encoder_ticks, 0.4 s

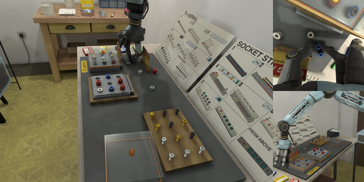R joints -33 60 26 74 -26 50 -51, 599 622 45, -2 5 -100, -42 91 5, 15, tips 0 -20 176, 30 111 168, 0 18 178, -30 118 163. Torso joints 567. Camera 434 -233 483, 19 77 -61, 98 -18 7
1667,2729,2343,2894,1756,2620,1467,15,0,-20,176,30,111,168,0,18,178,-30,118,163,567

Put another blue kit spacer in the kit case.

1675,2693,2354,2903,1763,2646,1508,0,0,-14,174,30,108,170,0,10,175,-30,105,171,566
